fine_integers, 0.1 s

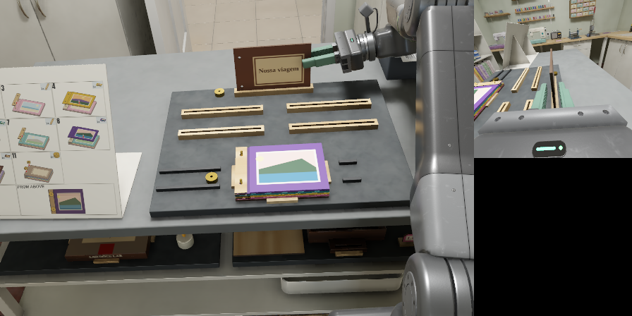R 748 87 990, 3 98 -17, 100 -3 -3, 23. Base. Camera -198 222 1586, 72 4 -69, -2 -100 -8
74804,8659,99001,-13742,-12971,-11218,2329,0,0,0

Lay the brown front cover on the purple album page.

74800,8643,99001,-13749,-12984,-11228,0,0,2,-2
